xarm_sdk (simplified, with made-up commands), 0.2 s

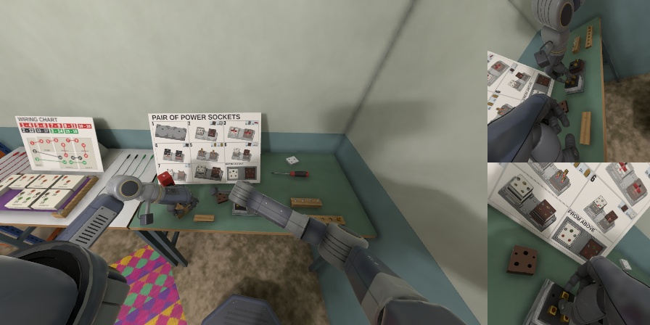R 520 96 55, 0 0 -100, 100 9 0, 5, tips 15 33 124, 16 63 125, 6 43 71, -10 41 62, -21 40 56. L 384 280 132, 0 0 -100, -64 77 0, 4, tips 17 -33 107, 18 -61 108, 6 -43 74, -10 -40 66, -21 -39 60. Base. Camera 114 16 693, 70 12 -70, 17 -99 0
right.set_servo_cartesian([519.8, 96.4, 54.5, -179.8, 0.0, 95.4])
right.set_gripper_position(48)
right.move_thumb(14.8, 32.8, 124.1)
right.move_index(15.7, 63.1, 125.4)
right.move_middle(6.0, 43.3, 70.5)
right.move_ring(-9.6, 40.9, 62.3)
right.move_little(-21.5, 40.0, 56.4)
left.set_servo_cartesian([384.3, 280.2, 132.0, -180.0, 0.1, -140.0])
left.set_gripper_position(35)
left.move_thumb(17.2, -33.2, 106.8)
left.move_index(18.0, -60.9, 107.7)
left.move_middle(6.3, -43.4, 73.9)
left.move_ring(-9.6, -40.1, 65.9)
left.move_little(-21.4, -38.7, 59.7)
base.move(0.0, 0.0, 0.0)

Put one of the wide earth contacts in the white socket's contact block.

right.set_servo_cartesian([520.0, 96.2, 74.8, -179.8, 0.0, 95.5])
right.set_gripper_position(82)
right.move_thumb(14.8, 29.7, 125.2)
right.move_index(14.8, 63.9, 125.4)
right.move_middle(5.9, 43.5, 70.7)
right.move_ring(-9.6, 40.9, 62.1)
right.move_little(-21.2, 39.6, 56.8)
left.set_servo_cartesian([384.3, 280.3, 131.9, -180.0, 0.2, -140.0])
left.set_gripper_position(37)
left.move_thumb(17.1, -33.2, 106.8)
left.move_index(17.8, -61.4, 107.5)
left.move_middle(6.2, -44.0, 73.8)
left.move_ring(-9.6, -40.0, 65.8)
left.move_little(-21.0, -38.8, 59.1)
base.move(-0.1, 0.0, 0.0)
